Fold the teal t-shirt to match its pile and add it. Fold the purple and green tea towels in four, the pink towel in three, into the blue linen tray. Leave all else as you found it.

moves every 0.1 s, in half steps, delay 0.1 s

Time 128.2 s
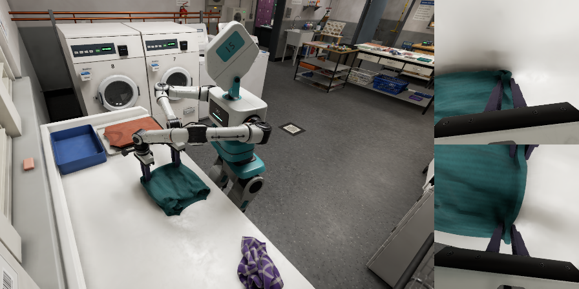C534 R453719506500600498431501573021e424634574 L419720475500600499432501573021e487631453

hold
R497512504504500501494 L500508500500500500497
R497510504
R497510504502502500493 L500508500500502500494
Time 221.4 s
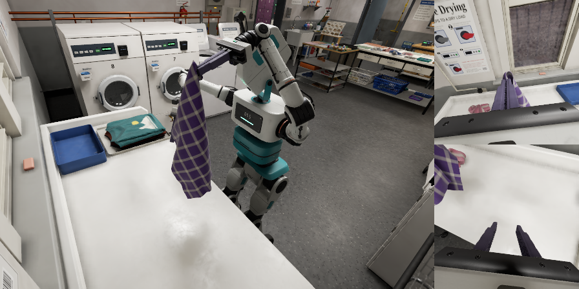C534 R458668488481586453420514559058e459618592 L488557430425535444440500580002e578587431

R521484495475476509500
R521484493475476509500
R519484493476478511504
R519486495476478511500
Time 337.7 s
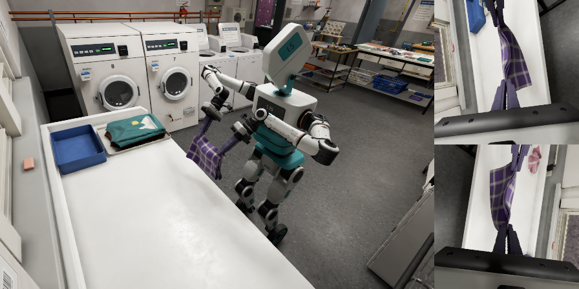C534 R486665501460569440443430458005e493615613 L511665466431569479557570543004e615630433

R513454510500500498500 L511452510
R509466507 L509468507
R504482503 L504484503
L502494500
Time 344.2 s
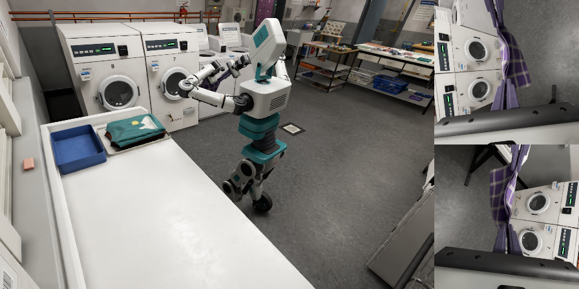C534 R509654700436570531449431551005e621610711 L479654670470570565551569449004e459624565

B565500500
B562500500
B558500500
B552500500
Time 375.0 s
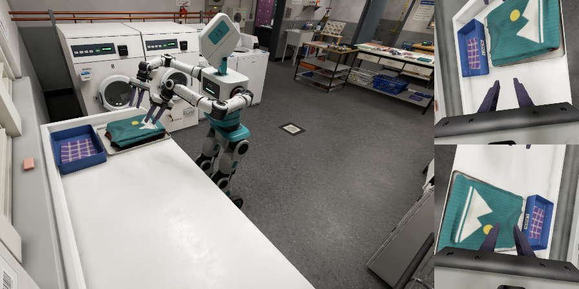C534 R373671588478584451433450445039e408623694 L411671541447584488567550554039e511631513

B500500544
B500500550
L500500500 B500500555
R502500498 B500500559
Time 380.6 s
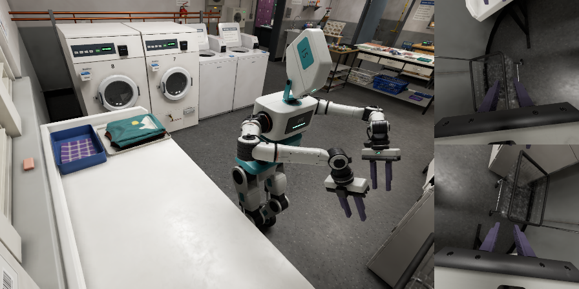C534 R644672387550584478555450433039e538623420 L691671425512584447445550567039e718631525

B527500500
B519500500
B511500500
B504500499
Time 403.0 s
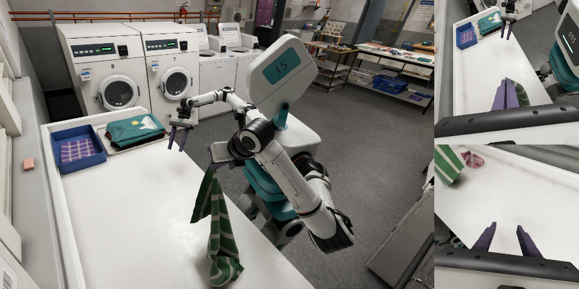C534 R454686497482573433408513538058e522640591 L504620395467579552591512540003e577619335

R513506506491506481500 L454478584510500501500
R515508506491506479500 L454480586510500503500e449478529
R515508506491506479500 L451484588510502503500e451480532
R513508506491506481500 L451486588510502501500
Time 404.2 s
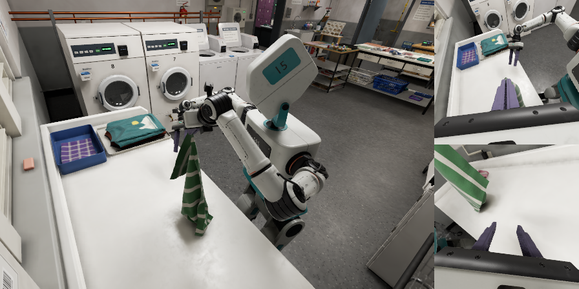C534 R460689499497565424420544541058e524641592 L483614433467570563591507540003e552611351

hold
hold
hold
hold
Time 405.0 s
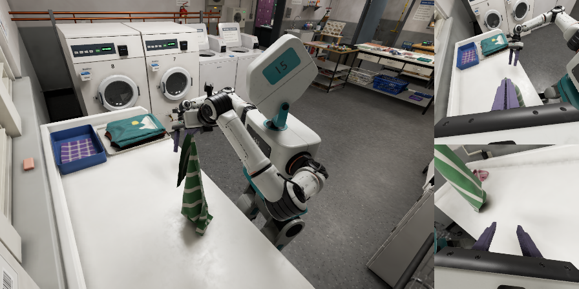C534 R460689499497565424420544541058e524641592 L483614432467570563591507540003e552611351

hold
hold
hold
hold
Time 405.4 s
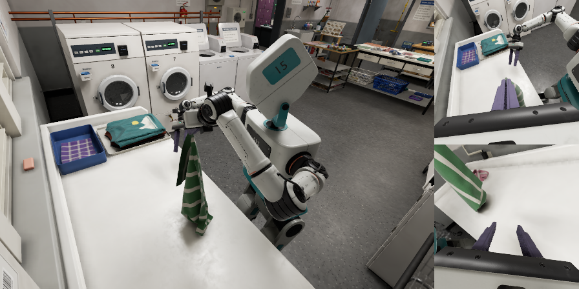C534 R460689499497565424420544541058e524641592 L483614432467570563591507540003e552611351

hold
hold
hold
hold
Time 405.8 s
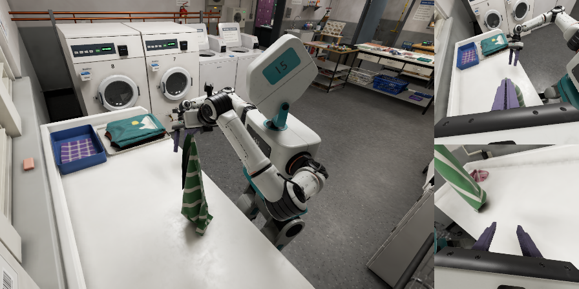C534 R460689499497565424420544541058e524641592 L483614432467570563591507540003e552611351

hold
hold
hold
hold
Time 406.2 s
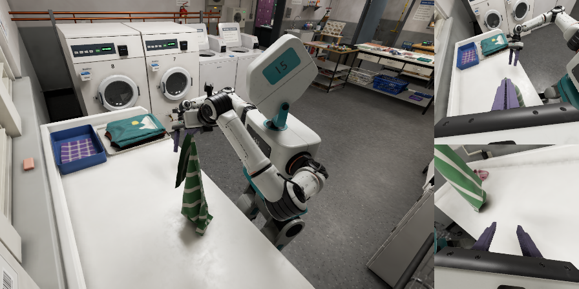C534 R460689499497565424420544541058e524641592 L483614432467570563591507540003e552611351

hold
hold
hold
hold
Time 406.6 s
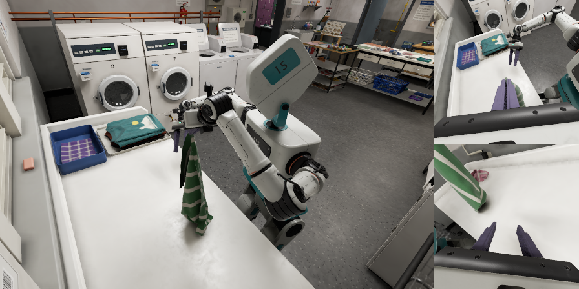C534 R460689499497565424420544541058e524641592 L483614432467570563591507540003e552611351

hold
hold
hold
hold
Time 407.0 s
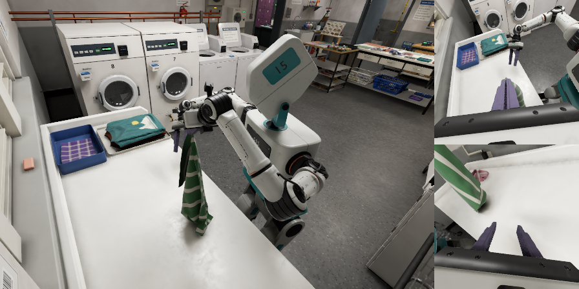C534 R460689499497565424420544541058e524641592 L483614432467570563591507540003e552611351

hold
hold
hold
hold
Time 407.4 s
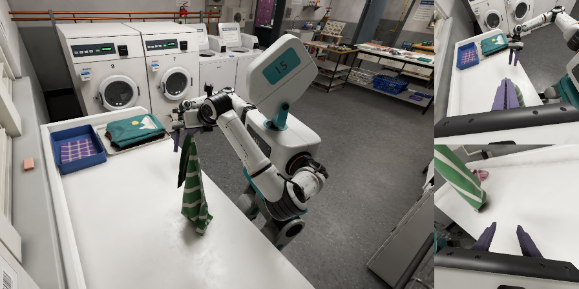C534 R460689499497565424420544541058e524641592 L483614432467570563591507540003e552611351

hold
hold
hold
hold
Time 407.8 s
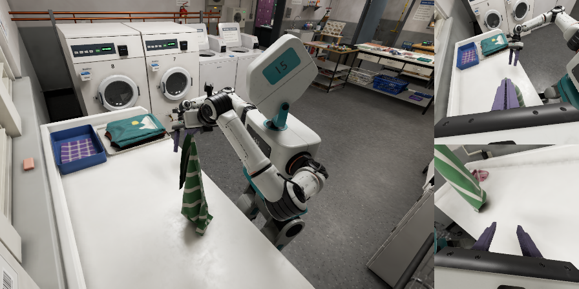C534 R460689499497565424420544541058e524641592 L483614432467570563591507540003e552611351

B496500501
B486500503
B474500506
B462500509
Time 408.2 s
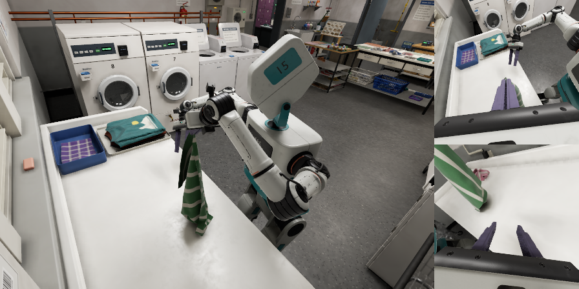C534 R463689500498565424420544540058e526641593 L486615433467570563591507541003e554611351

R504498501500502500500 B452499511
B445499513
R502500502500500500500 B439499514
B436499515
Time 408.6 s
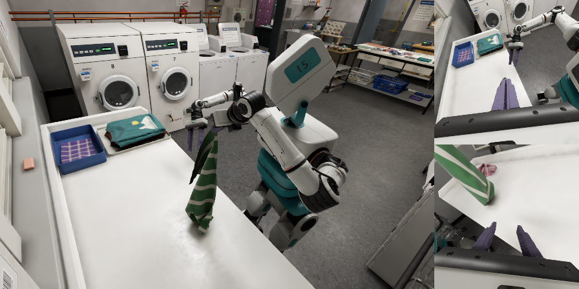C534 R483689504500565424419545538058e540641598 L508614438464570561590507544003e576611358

B436499515
B438499515
R498500500 B442500514
B449500512
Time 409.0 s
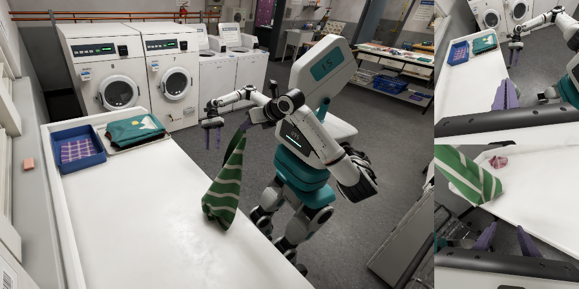C534 R507689510504565424417544534058e560641607 L535614446461570560587507548003e607611369

B458500510
B469499508
B481499505
B492500502
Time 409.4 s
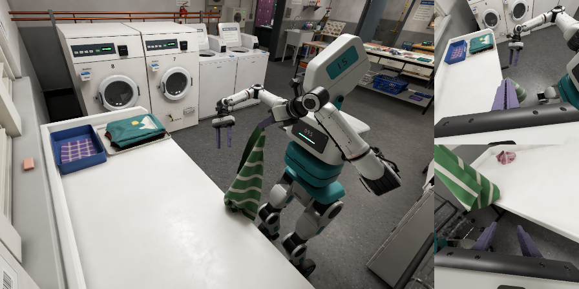C534 R522689514506565424416544532058e573641613 L552614451459570558586508551003e628611376

hold
hold
hold
hold
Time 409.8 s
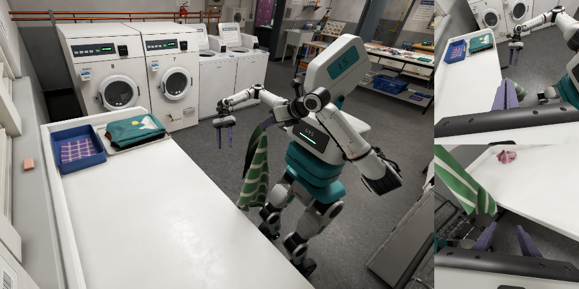C534 R522689514506565425416544532058e575641614 L552614450460570558586507551003e630611377

hold
hold
hold
hold
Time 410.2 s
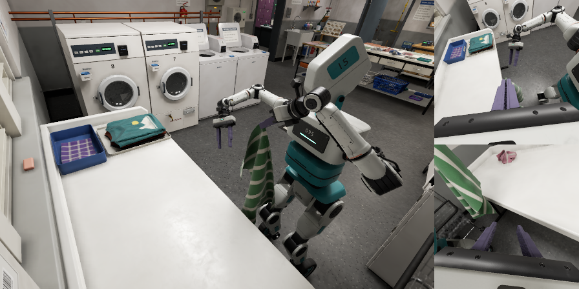C534 R522689514506565425416545532058e575641614 L553614451460570558586507551003e630611377

hold
hold
L500500500501494496500
L502500500501490490500
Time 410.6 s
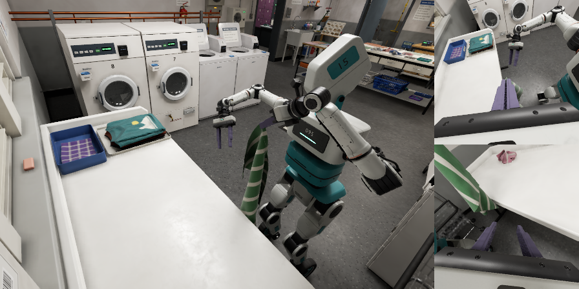C534 R522689514506565425416545532058e575641614 L553614451460571558586507551003e630611377

L504500503502484484500
L504500503502478482500
L504500503503476480500
L504498503505476480500
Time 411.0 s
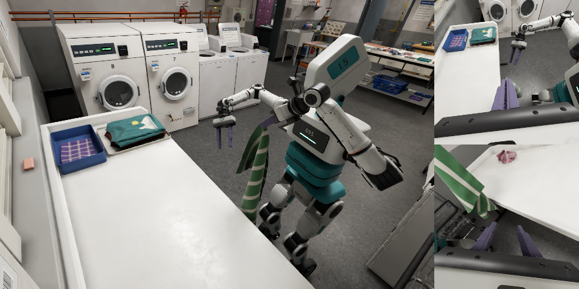C534 R522689514506565425416545532058e575641614 L553614451460574554578496562003e630608379

L504498503505476478500
L504500503505476478500
L504500503503476480500
L504500501503476480500
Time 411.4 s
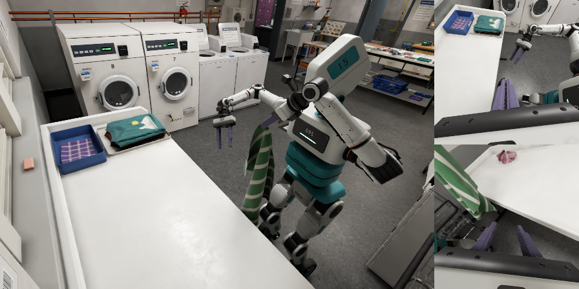C534 R522689514506565425416545532058e575641614 L554614452463579550564482575003e630604382

L504500501503478480500
L504500503503478478500
L504498503505476478500
L502500502503476480500
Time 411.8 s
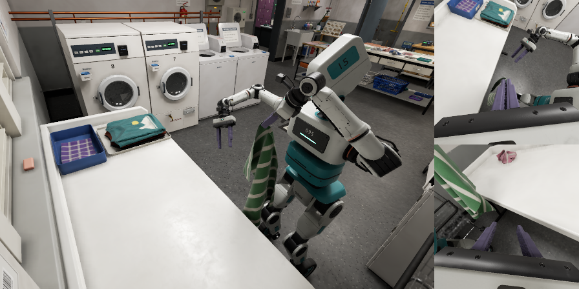C534 R522689514506565425416544532058e575641614 L555614452468583546546472584003e628600385

L502500500503476480500
L504500501503476480500
L504500503505476480500
L504500503505476480500
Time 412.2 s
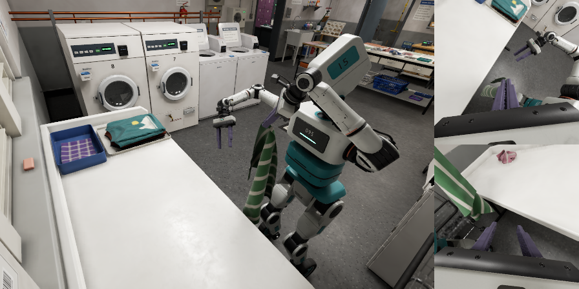C534 R522689514506565425416544532058e575641614 L556614452472586542525464590003e627597389

L502498502503476480500
L502500502503476480500
L502500500500474484500
L504500501498472488500
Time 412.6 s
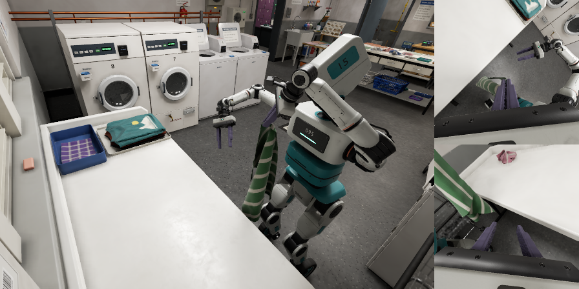C534 R522689514506565425416545532058e575641614 L556614453478589540503459591003e626594392

L504498501498472488500
L504500501500472488500
L502500498500472488500
L504500499498472488500
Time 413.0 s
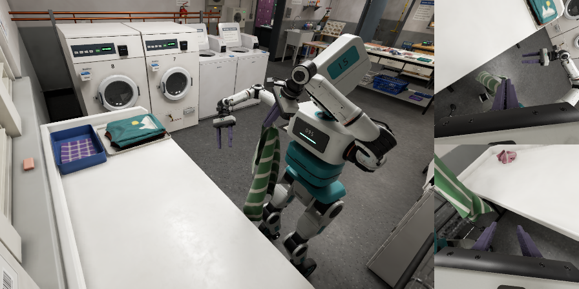C534 R522689514506565425416545532058e575641614 L557614453478591535479461590003e626591395

L504500499498470486500
L504500499498470488500
L502500498498472488500e505482519
L502500498498472488500
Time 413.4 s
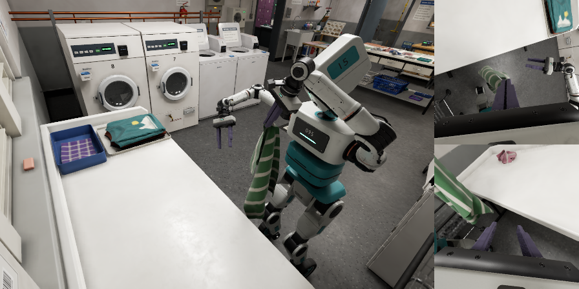C534 R522689514506565425416545532058e575641614 L558614452480594528457466583003e627588398

L504500499498472488500
L504500499498472488500
L504500499500470488500
L504500499500470488500
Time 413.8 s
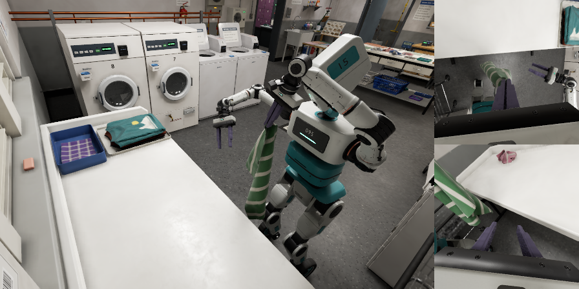C534 R522689514506565425416544532058e575641614 L558614452484596523437472572003e627585402

L504500499498472486500
L504498499498472486500
L502500498498472488500
L502500498497470490500
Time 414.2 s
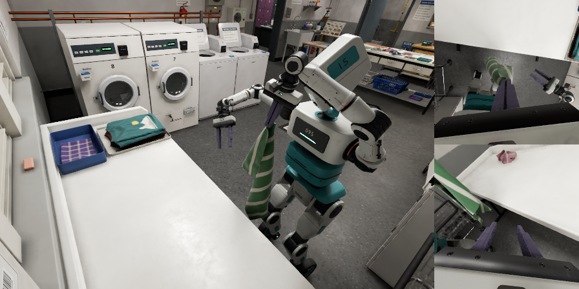C534 R522689514506565425416545532058e575641614 L559614452489597519420480556003e626583407

L504500499497470492500
L504500499495470491500
L504500499495470491500
L504500501497470492500
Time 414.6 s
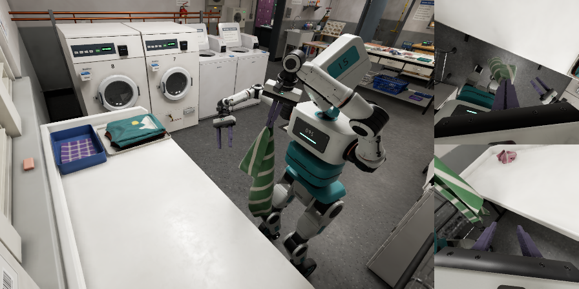C534 R522689514506565425416544532058e575641614 L560614451492599514408487537003e625581410

L504500499497470494500
L504500499495470493500
L504500499495470491500
L504500501495470491500
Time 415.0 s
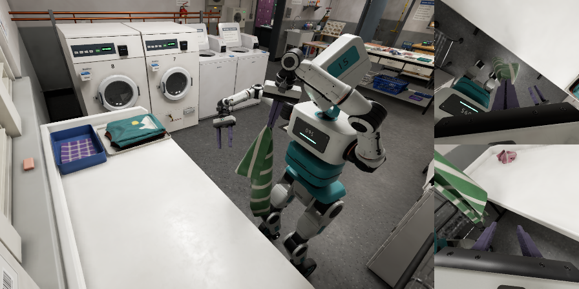C534 R522689514506565425416544532058e575641614 L561614451494599510401493515003e625580414

L504500499495470493500
L504498499495470493500
L504498499497470492500
L504500499497470492500
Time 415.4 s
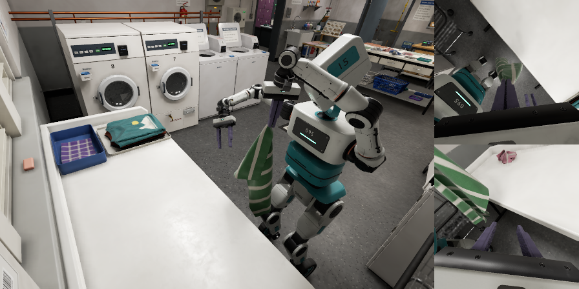C534 R522689514506565425416544532058e575641614 L562614451499600506400499492003e624579418

L502502498495470491500
L504500499495472493500
L504500501497476495500
L502500498499482496500
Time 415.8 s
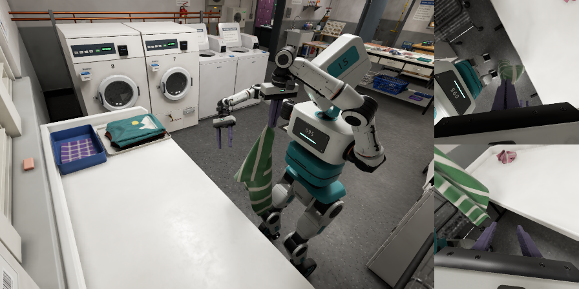C534 R522689514506565425416544532058e575641614 L562614451503600503404504473003e623579422

hold
L500500500
hold
hold
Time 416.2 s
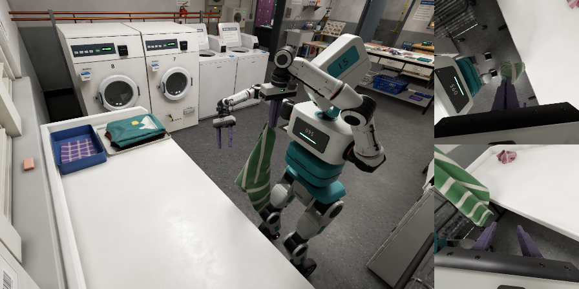C534 R522689514506565425416545532058e575641614 L563614451505600503406505465003e622579423

hold
hold
hold
hold
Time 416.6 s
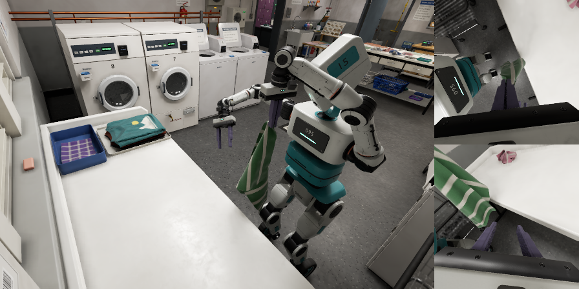C534 R522689514506565425416545532058e575641614 L563614451505600503406505466003e622579423

hold
hold
hold
hold
